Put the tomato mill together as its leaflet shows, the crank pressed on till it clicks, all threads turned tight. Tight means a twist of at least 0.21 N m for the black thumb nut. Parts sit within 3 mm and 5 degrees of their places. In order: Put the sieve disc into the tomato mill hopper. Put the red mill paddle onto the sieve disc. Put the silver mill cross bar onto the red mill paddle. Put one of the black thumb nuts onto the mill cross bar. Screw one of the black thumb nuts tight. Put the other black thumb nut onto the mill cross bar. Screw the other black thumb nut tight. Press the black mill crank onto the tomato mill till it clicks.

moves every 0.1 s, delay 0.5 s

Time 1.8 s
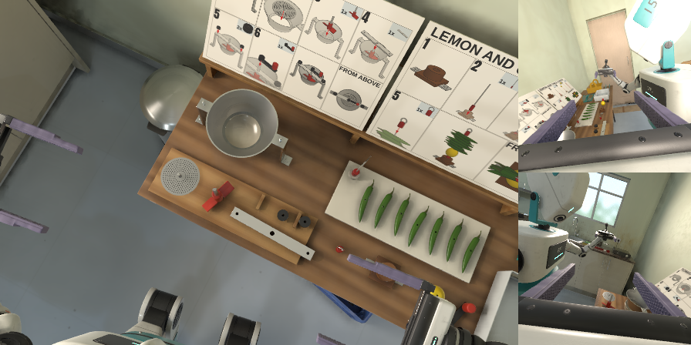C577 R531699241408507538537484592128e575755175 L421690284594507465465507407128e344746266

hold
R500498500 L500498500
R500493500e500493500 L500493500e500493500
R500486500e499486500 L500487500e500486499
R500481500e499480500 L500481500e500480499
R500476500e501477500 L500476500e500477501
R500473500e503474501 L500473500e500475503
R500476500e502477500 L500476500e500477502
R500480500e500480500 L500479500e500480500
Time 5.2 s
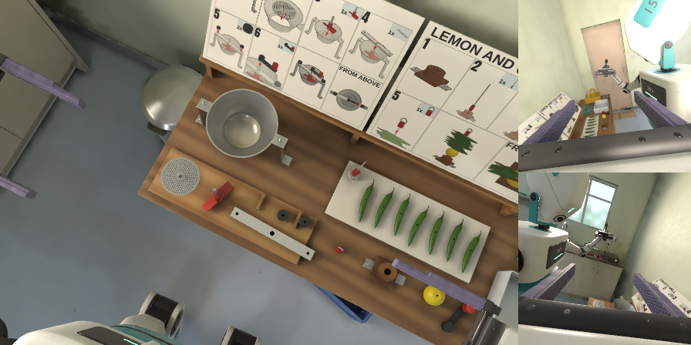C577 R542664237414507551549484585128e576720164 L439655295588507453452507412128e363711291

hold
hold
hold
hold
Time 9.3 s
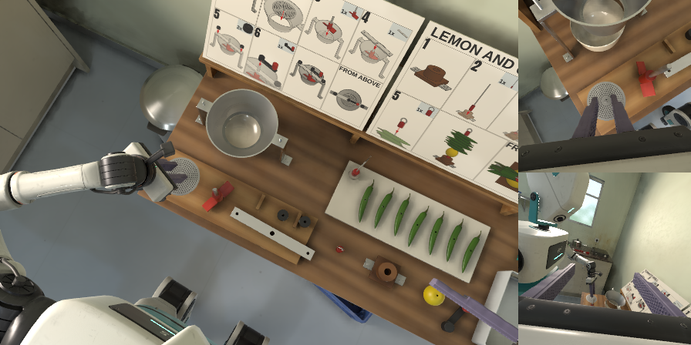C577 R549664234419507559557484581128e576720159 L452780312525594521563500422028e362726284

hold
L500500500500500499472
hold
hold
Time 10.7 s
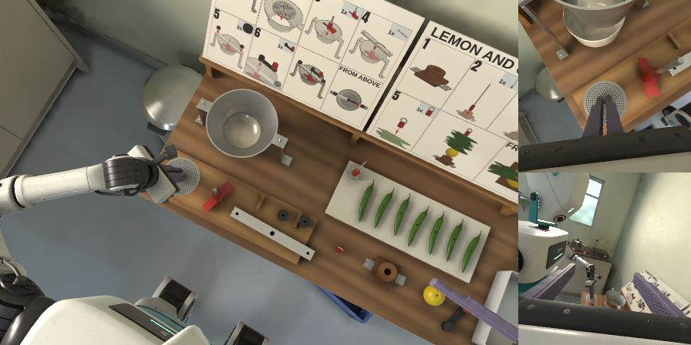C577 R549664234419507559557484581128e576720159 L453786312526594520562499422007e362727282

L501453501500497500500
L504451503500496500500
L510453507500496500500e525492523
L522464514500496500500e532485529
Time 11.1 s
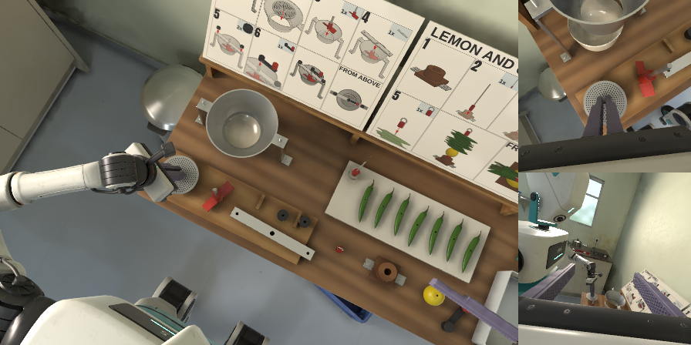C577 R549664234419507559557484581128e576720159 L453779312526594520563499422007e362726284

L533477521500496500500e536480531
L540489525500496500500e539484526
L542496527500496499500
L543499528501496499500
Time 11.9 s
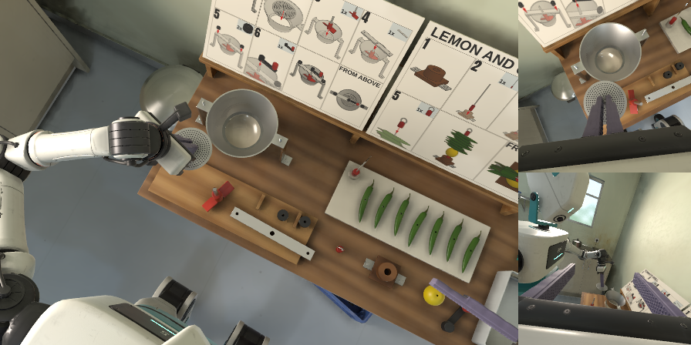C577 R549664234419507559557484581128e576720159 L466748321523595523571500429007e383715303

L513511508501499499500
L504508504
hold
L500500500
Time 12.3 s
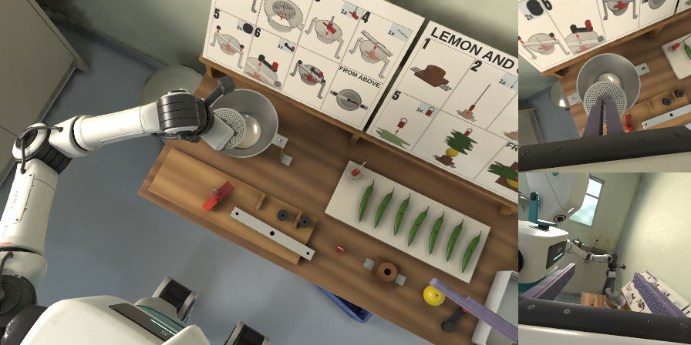C577 R549664234419507559557484581128e576720159 L487748334521595524575500434007e406714308

hold
L500501499
L501509499
L501518500
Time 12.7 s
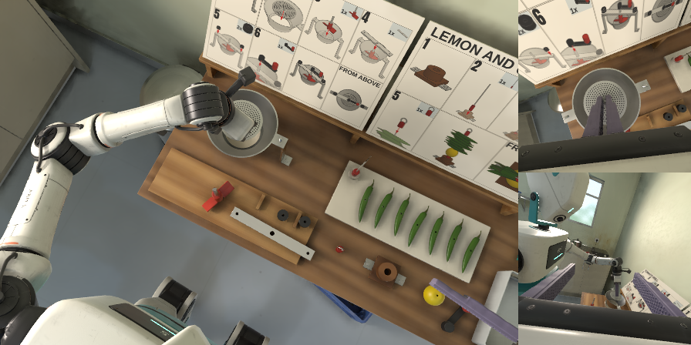C577 R549664234419507559557484581128e576720159 L492751337521594525576500435007e408714307

L501526500
L501530500
L500526499
L499519499
L499515500
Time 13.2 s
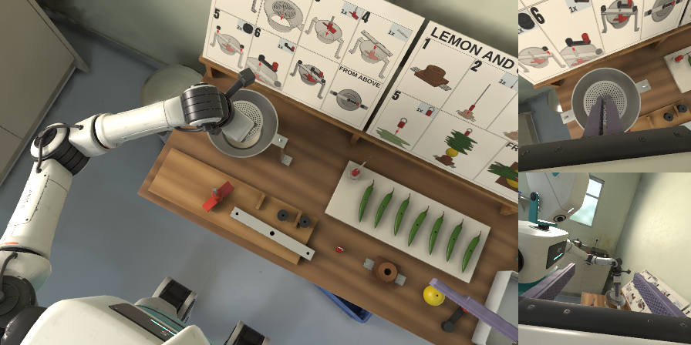C577 R549664234419507559557484581128e576720159 L492753337522594525576500435007e408715307

L500512501
L500507500
hold
hold
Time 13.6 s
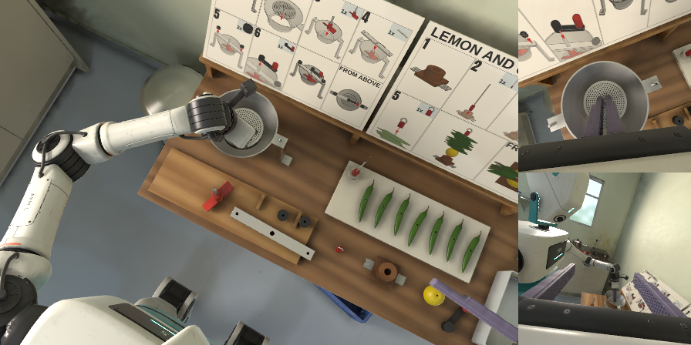C577 R549664234419507559557484581128e576720159 L492765337521594525576500435007e407720305

L500501499500500500519
hold
L500501500
hold
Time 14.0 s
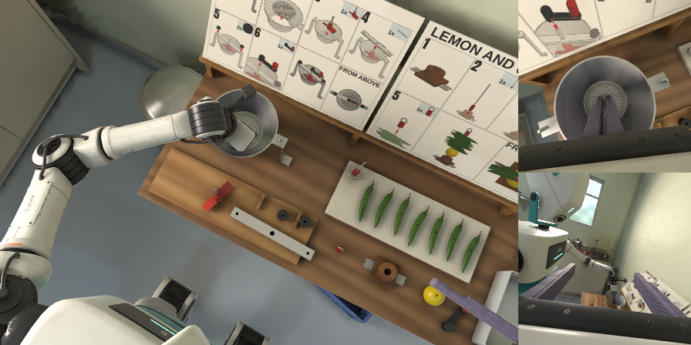C577 R549664234419507559557484581128e576720159 L492770337522594525576500435007e406722304

hold
hold
hold
hold
L499492498500497499520
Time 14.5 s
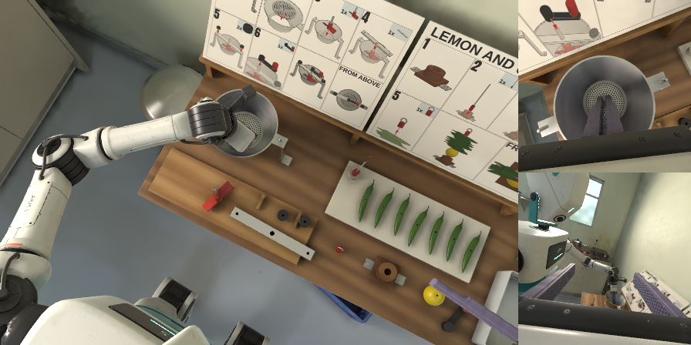C577 R549664234419507559557484581128e576720159 L492770337521594525576500435019e406722304

L497483495501493499500
L495472491501488500500
L494464487501484500500
L492460481502480499500e508484508
L488463474503477499500e506474512
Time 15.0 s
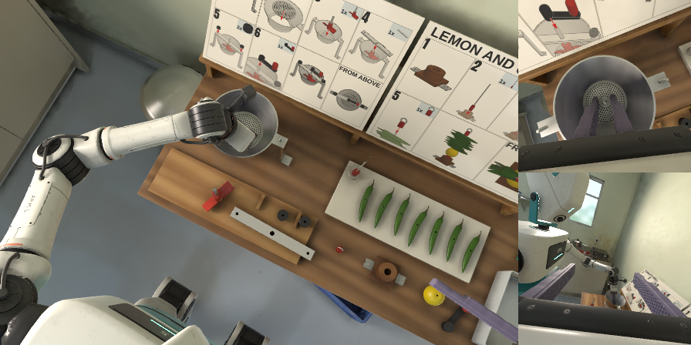C577 R549664234419507559557484581128e576720159 L492770336521594525577500436026e406722304

L484474466502476500500e507474511
L482487459502476501500e510478508
L481500456502477501500e511482506
L482510456501479501500e513486504
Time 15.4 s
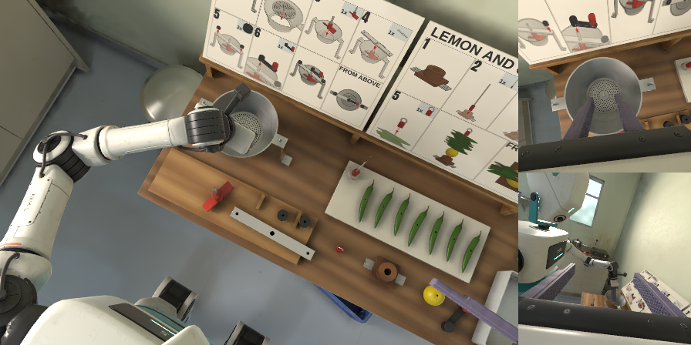C577 R549664234419507559557484581128e576720159 L489754330516593532590499456046e408717306

L484519462501483501500e512492502
L487525470501486501500e511497500
L491529479500491500500e506497500
L495532488499495500500e502495501
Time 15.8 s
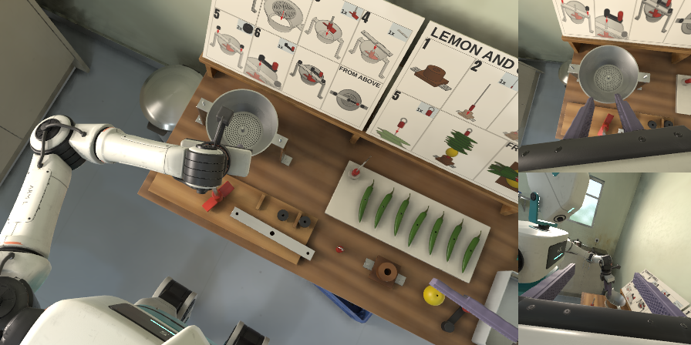C577 R549664234419507559557484581128e576720159 L483747316506592539599500486046e410709309

L498534495e501493502
L499534499e500493502
L500527500e500499500
L500519500e501504498
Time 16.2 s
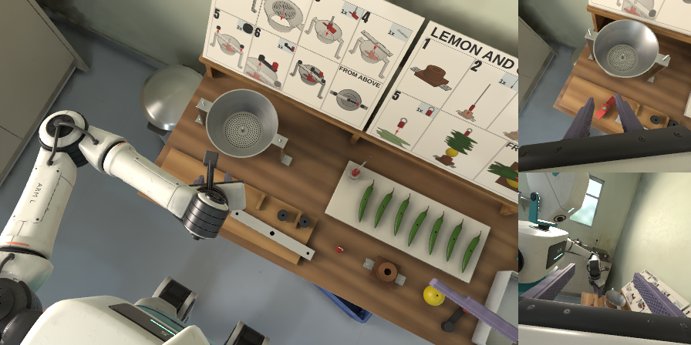C577 R549664234419507559557484581128e576720159 L477756301496591542599500510046e415706310

L500511499
hold
hold
hold
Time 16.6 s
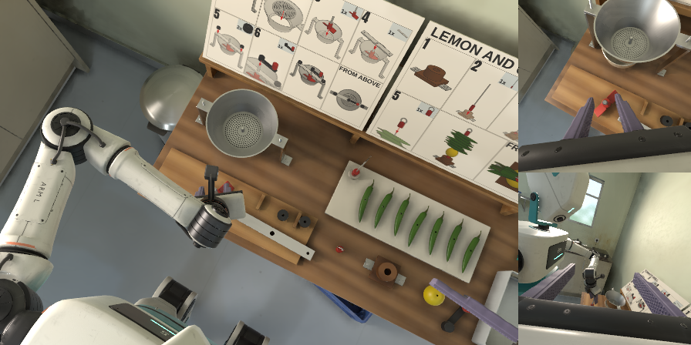C577 R549664234419507559557484581128e576720159 L476770299494591542599500513046e416703311

L501504500
L501509499
L501512499
L500513500
L500512500
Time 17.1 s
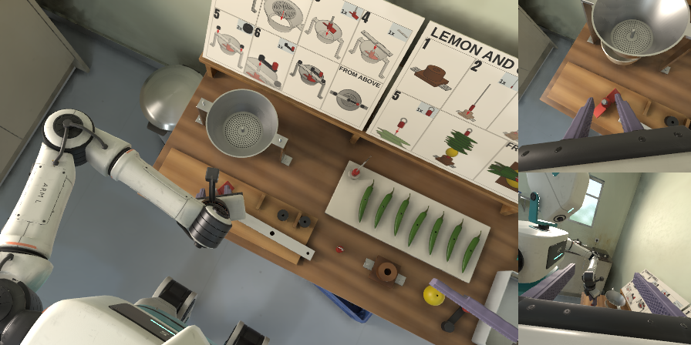C577 R549664234419507559557484581128e576720159 L476774299495591541599500513046e416704310

L501510500
L500506500
L500502500
hold
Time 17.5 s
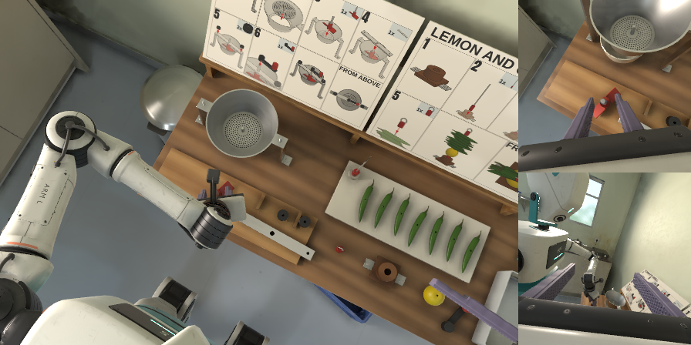C577 R549664234419507559557484581128e576720159 L476777299495591541599500513046e416706310

L500500500500500500460
L500500500500500500460
L500500500500500500460
hold
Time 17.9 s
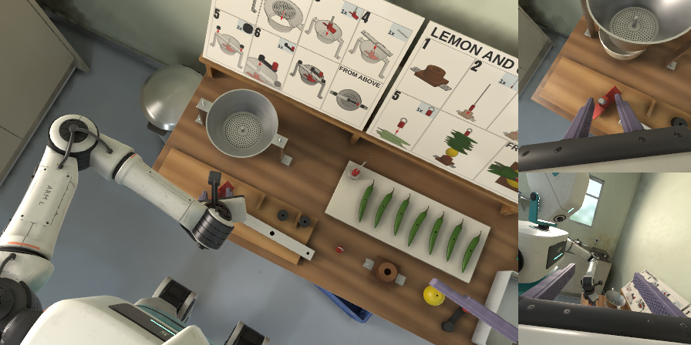C577 R549664234419507559557484581128e576720159 L476781299495591541599500513046e416708309

L500500500500500500473
hold
hold
hold
hold
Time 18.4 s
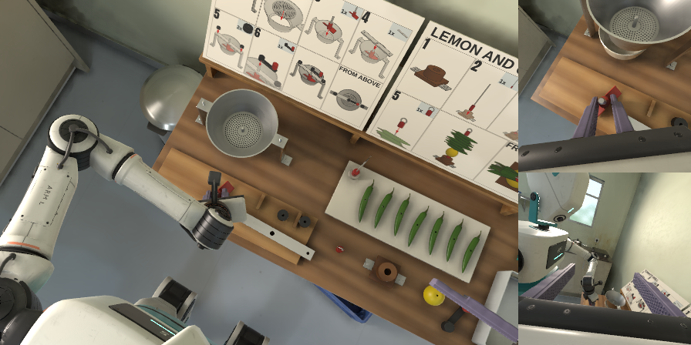C577 R549664234419507559557484581128e576720159 L476782299495591541599500513023e416708309

hold
L500491500
L500480500
L500471501500501500500
L501464502500503500500e501473507
L503460505500509500500e497462509
L505458509500516501500e489464508
L507455513500522501500e481466506
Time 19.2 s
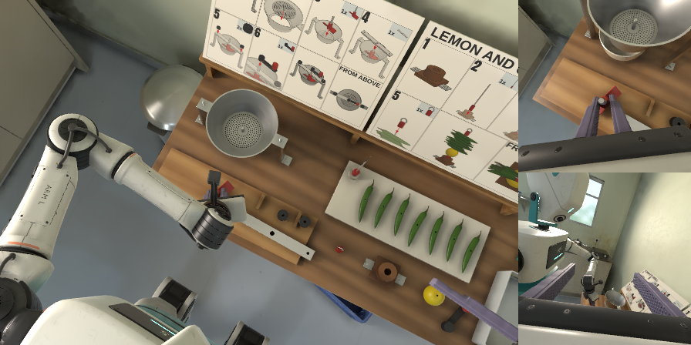C577 R549664234419507559557484581128e576720159 L476779299495591541599500513022e416708309

L508452516500527500500
L510457521500530500500
L512467527500531500500
L515482534500532500500e468499498
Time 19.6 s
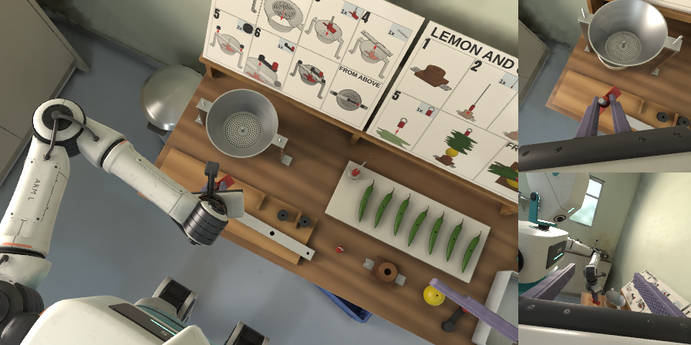C577 R549664234419507559557484581128e576720159 L478760301501591541600500499022e414693313

L517496539500532500500e473506498
L517509543500530499500
L517518544500528499500
L514523538501524499500
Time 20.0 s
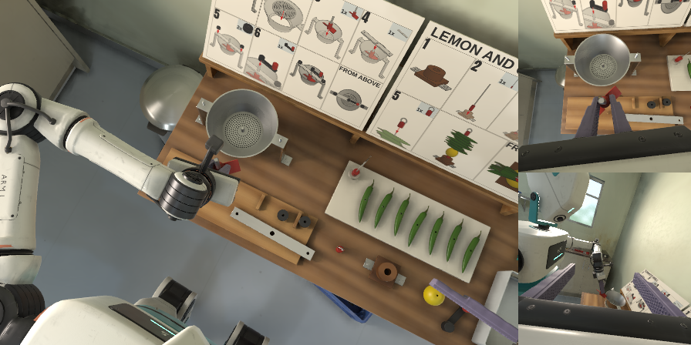C577 R549664234419507559557484581128e576720159 L481744309516591538592500462022e404683314

L510525530501519499500
L506524516501511500500
L502521505
L500513500
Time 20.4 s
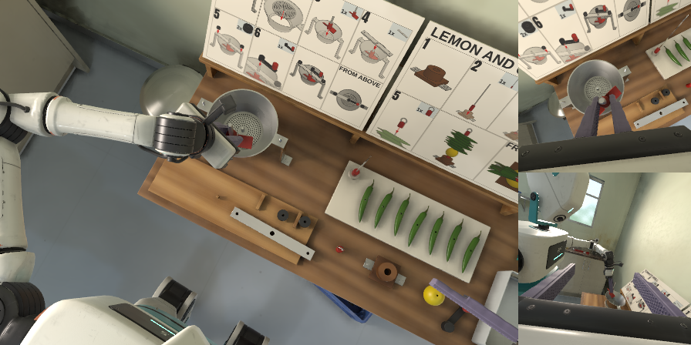C577 R549664234419507559557484581128e576720159 L488743326531591526565499424022e393684313

L500505499500500500500
hold
hold
L500505499
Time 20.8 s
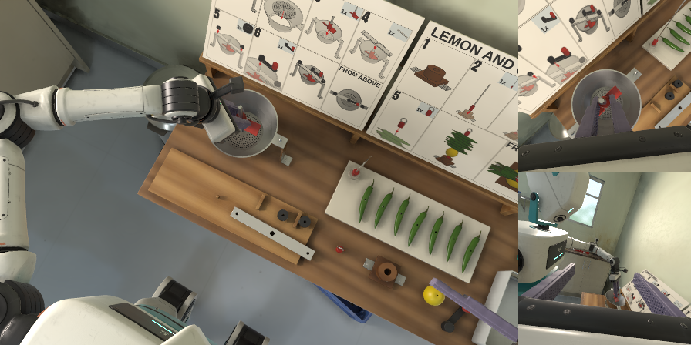C577 R549664234419507559557484581128e576720159 L492753337537591519546500411022e393689313

L501511499
L501512499
L500510500
L500509500
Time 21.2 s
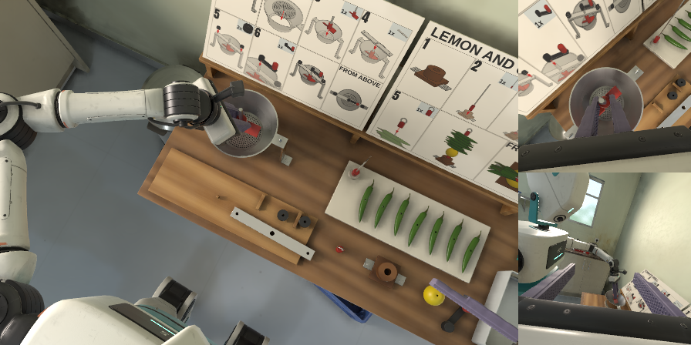C577 R549664234419507559557484581128e576720159 L492755337537591519546500411022e393691313

L500509500
L500510500
L500510500
L500506500
